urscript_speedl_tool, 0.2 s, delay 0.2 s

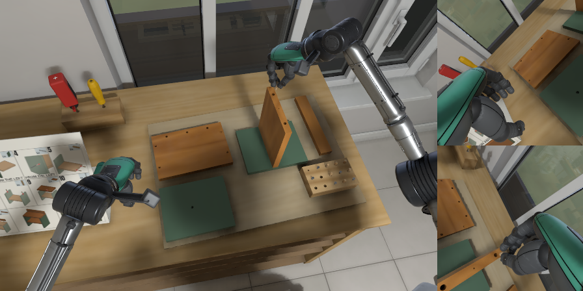R 159 594 538, 0 100 -1, -74 1 67, 0, tips 15 38 124, 24 52 126, 6 53 125, -10 40 64, -21 39 58. L -191 645 259, 1 100 -1, -1 -1 -100, 50, tips 15 -14 124, 21 -79 125, 4 -79 125, -13 -80 121, -28 -81 109. Base. Camera 880, 1 87 50, 100 -1 0

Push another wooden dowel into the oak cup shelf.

speedl(in_tool([0.001, -0.001, 0.004, 0.00, 0.00, 0.00]), a=5) # right
rq_move(255) # right
set_thumb([0.000, 0.000, 0.000]) # right
set_index([0.000, 0.000, 0.000]) # right
set_middle([0.000, 0.000, 0.000]) # right
set_ring([0.000, 0.000, 0.000]) # right
set_little([0.000, 0.000, 0.000]) # right
speedl(in_tool([0.000, 0.000, 0.000, 0.00, 0.00, 0.00]), a=5) # left
rq_move(123) # left
set_thumb([0.000, 0.000, 0.000]) # left
set_index([0.000, 0.000, 0.000]) # left
set_middle([0.000, 0.000, 0.000]) # left
set_ring([0.000, 0.000, 0.000]) # left
set_little([0.000, 0.000, 0.000]) # left
set_base([0.000, 0.000, 0.00])
